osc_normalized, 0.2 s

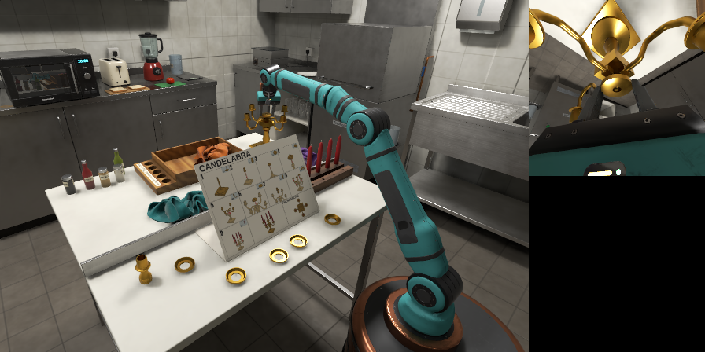R 1007 -290 197, 30 -28 -91, 69 73 0, 51. Base. Camera 83 970 663, 52 -71 -47, -80 -60 2

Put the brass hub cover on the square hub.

[-0.001, 0.002, -0.032, 0.000, 0.000, 0.000, 0.25, 0.000, 0.000, 0.000]
